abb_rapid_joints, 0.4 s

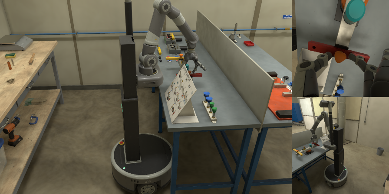R joints -13 10 5 131 -13 45 0, 428 117 158, 1 0 -100, 99 13 1, 52, tips 0 -39 176, 30 125 157, 0 36 178, -30 125 157. Torso joints 807. Base. Camera -217 -1758 1078, 12 85 -51, 99 -15 -1
MoveAbsJ [-13.2,10.2,4.7,131.0,-13.0,44.8,-0.3], vmax, fine, tool0;
g_MoveTo 51.7;
Set_thumb [0.0,-38.8,175.9];
Set_index [30.3,124.5,157.1];
Set_middle [0.0,36.2,177.7];
Set_ring [-30.3,125.0,156.6];
Set_torso [807.2];
Set_base [0.0,0.0,0.0];

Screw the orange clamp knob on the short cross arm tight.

MoveAbsJ [-11.9,10.3,6.2,131.0,-13.4,44.8,-11.2], vmax, fine, tool0;
g_MoveTo 16.7;
Set_thumb [0.0,-24.5,175.0];
Set_index [30.3,124.4,157.2];
Set_middle [0.0,22.2,176.8];
Set_ring [-30.3,123.9,157.2];
Set_base [0.1,0.1,0.0];
